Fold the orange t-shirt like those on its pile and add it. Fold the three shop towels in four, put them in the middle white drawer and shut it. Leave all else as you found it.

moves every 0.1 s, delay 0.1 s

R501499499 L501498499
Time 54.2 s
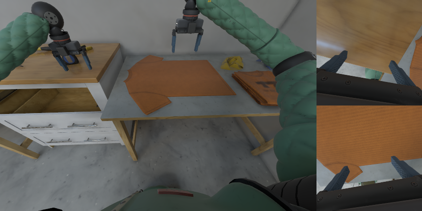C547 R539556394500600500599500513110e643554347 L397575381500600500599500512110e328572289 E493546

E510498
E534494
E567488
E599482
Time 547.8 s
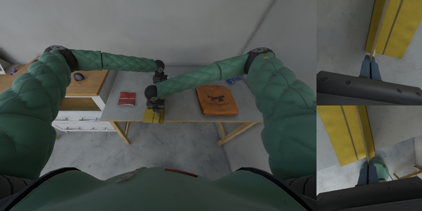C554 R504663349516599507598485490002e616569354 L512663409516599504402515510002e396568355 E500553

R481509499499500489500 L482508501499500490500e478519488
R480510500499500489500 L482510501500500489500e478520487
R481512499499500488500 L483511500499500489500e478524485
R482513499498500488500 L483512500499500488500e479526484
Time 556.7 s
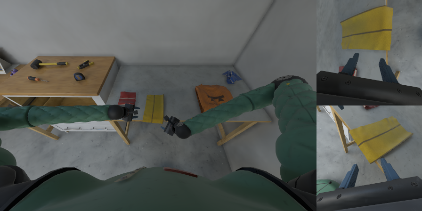C553 R515677336458569558545460580059e650589330 L467671354541576551480562424054e330593290 E500553

R500509500512496489500e487517504 L508509485508494499500
R498509500512497489500e483517507 L509512486509494499500
R497510500512498489500e485525501 L509513487509494499500
R497511500512498489500e485525500 L510514487509494500497
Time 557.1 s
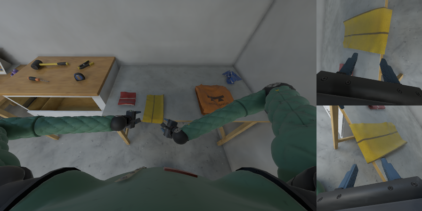C553 R514681337463564568531440573062e646598331 L470675348537568563488571431059e332605287 E500553

R497511500512497489500 L511515487509494500500
R496512499512497489503e480518506 L511517487509494500500
R495513500512497489500e484525498 L511519487509494499500
R494514500511497488504e484526497 L512519488509494499500
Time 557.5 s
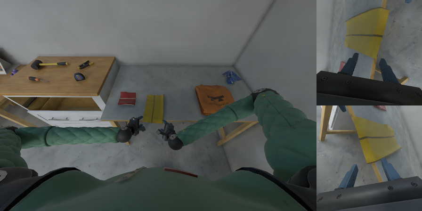C553 R512686337471556577517423562062e638608332 L474682343531559575494580440056e337619283 E500553

R495513502512498488500 L513519488509494500500
R495509501509498492500 L510515491507495500500
R498504500504499496500
hold
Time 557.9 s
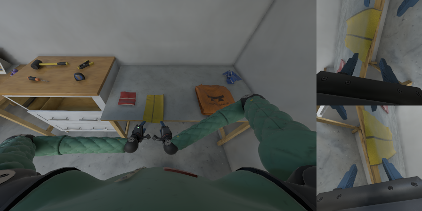C553 R510692338476548585501413549066e631617332 L479690339525549584500586450056e345632280 E500553

R501499499
hold
L501499499
R501499499
L500500500
hold
